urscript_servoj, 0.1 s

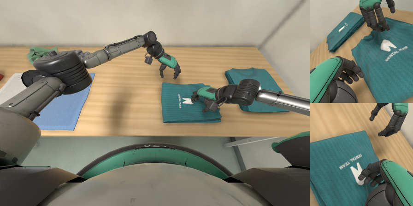R joints 35 84 -60 136 48 -48 34, 340 -223 895, -9 -6 -99, 87 47 -11, 56, tips 15 11 124, 21 82 126, 4 82 125, -13 83 122, -28 85 109. L joints 75 10 -83 55 108 -61 -65, 524 -80 911, 0 -5 -100, 15 99 -5, 56, tips 15 -11 125, 21 -82 126, 4 -82 125, -13 -83 122, -27 -85 109. Torso joints 317. Base. Head 0 57. Camera 93 0 1356, 49 0 -87, 0 -100 0
servoj([0.6053, 1.4731, -1.0473, 2.3744, 0.8380, -0.8318, 0.5900]) # right
rq_move(106) # right
set_thumb([0.015, 0.011, 0.124]) # right
set_index([0.021, 0.082, 0.126]) # right
set_middle([0.004, 0.082, 0.125]) # right
set_ring([-0.013, 0.083, 0.122]) # right
set_little([-0.028, 0.085, 0.109]) # right
servoj([1.3042, 0.1714, -1.4443, 0.9619, 1.8926, -1.0655, -1.1331]) # left
rq_move(106) # left
set_thumb([0.015, -0.011, 0.125]) # left
set_index([0.021, -0.082, 0.126]) # left
set_middle([0.004, -0.082, 0.125]) # left
set_ring([-0.013, -0.083, 0.122]) # left
set_little([-0.027, -0.085, 0.109]) # left
set_torso([0.317])
set_base([0.000, 0.000, 0.0000])
set_head([0.0012, 1.0001])

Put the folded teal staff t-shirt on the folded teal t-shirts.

servoj([0.5829, 1.4158, -1.0439, 2.3926, 0.6827, -0.9317, 0.8410]) # right
rq_move(105) # right
set_thumb([0.015, 0.012, 0.124]) # right
set_middle([0.004, 0.083, 0.125]) # right
set_ring([-0.013, 0.082, 0.121]) # right
set_little([-0.027, 0.085, 0.109]) # right
servoj([1.3124, 0.1716, -1.4490, 0.9468, 1.8837, -1.0902, -1.1526]) # left
rq_move(105) # left
set_little([-0.027, -0.085, 0.110]) # left
set_base([0.000, 0.000, 0.0002])
